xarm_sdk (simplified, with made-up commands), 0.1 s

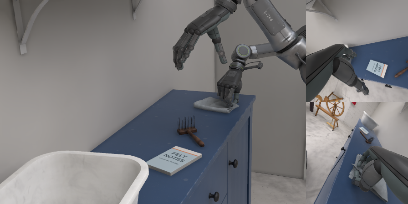R 443 -446 5, 9 11 -99, 66 73 14, 5, tips 21 39 128, 21 73 130, 7 52 88, -12 48 78, -26 47 71. L 709 26 330, 0 0 -100, -100 0 0, 114, tips 18 13 147, 25 -124 148, 5 -124 149, -15 -125 145, -33 -123 122. Camera 1033 1193 608, -14 -94 -31, -98 17 -6
right.set_servo_cartesian([443.2, -445.9, 4.7, 172.0, -0.2, 137.8])
right.set_gripper_position(41)
right.move_thumb(20.7, 39.2, 128.0)
right.move_index(21.1, 73.3, 129.7)
right.move_middle(7.4, 51.6, 88.1)
right.move_ring(-11.8, 48.2, 78.2)
right.move_little(-25.7, 46.6, 70.6)
left.set_servo_cartesian([708.6, 26.3, 329.7, 179.9, 0.1, -90.0])
left.set_gripper_position(850)
left.move_thumb(17.9, 12.6, 147.0)
left.move_index(25.1, -124.1, 148.4)
left.move_middle(4.8, -124.5, 149.1)
left.move_ring(-14.9, -125.3, 144.6)
left.move_little(-33.4, -123.0, 122.4)

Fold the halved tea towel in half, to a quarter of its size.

right.set_servo_cartesian([433.3, -457.7, 5.5, 172.0, -0.2, 137.8])
right.set_gripper_position(39)
right.move_thumb(20.8, 38.8, 128.0)
right.move_index(20.9, 73.4, 130.1)
right.move_middle(6.9, 52.3, 88.1)
right.move_ring(-11.8, 48.2, 78.3)
right.move_little(-24.9, 47.0, 70.4)
